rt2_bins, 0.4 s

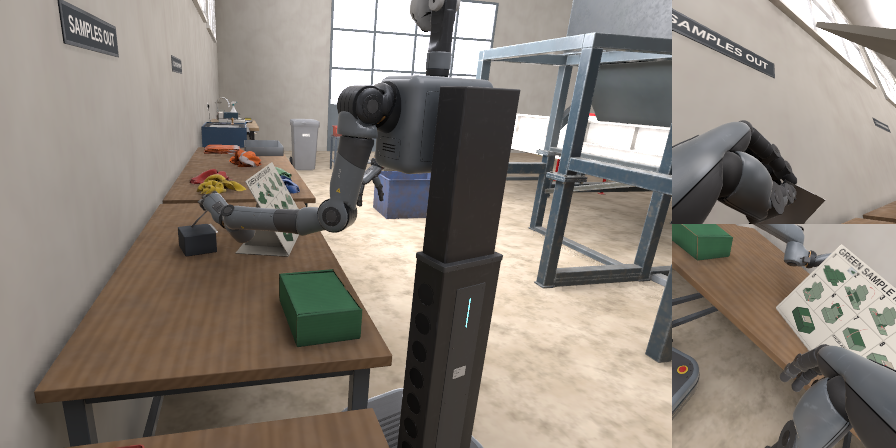R 495 -110 155, -10 -13 -99, 10 98 -14, 82, tips 17 -3 124, 28 96 125, 6 96 125, -17 97 121. L 582 494 169, 94 0 -34, -29 -50 -81, 0, tips 17 -42 122, 24 -54 124, 6 -53 124, -13 -52 120. Base. Camera -876 817 563, 83 -47 -30, -48 -88 4

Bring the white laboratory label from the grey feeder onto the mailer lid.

0 128 128 128 128 128 128 37 128 128 128 128 128 128 128 128 128 128 128 128 130 139 149 128 128 128 255 128 128 128 128 128 128 128 128 128 128 128 128 128 128 128
